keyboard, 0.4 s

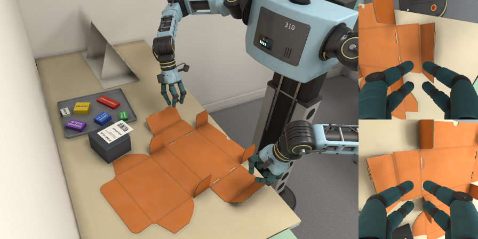R 8 715 951, 21 94 -28, 56 -35 -75, 13, tips 18 -14 131, 19 15 131, -19 15 131, -19 -15 131. L 272 715 599, -21 94 27, 56 34 -75, 13, tips 19 14 131, 19 -15 132, -19 -14 131, -19 14 131. Base. Camera 858, 2 65 76, 100 -3 0

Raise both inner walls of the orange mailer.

R> a12 f8 w11 k2 l1 L> d6 f8 s6 i2 j2
